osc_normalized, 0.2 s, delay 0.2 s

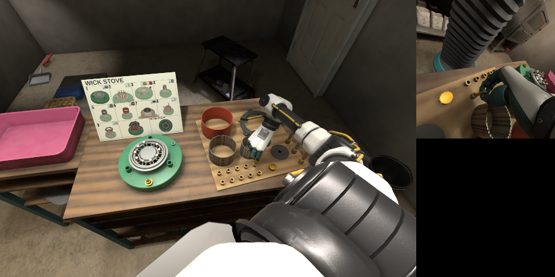R 269 -497 82, -1 5 -100, -19 98 5, 0, tips 15 40 124, 24 56 125, 6 53 124, -10 41 57, -21 40 52. Base. Head -39 52. Camera 49 -54 775, 48 -38 -79, -62 -78 0

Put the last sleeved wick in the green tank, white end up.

[0.120, 0.269, 0.034, 0.019, 0.050, -0.144, 1.00, 0.000, 0.000, 0.000, 0.000, 0.000, 0.000, 0.000, 0.000, 0.000, 0.000, 0.000, 0.000, 0.000, 0.000, 0.000, 0.000, 0.000, 0.000, 0.000, 0.000]
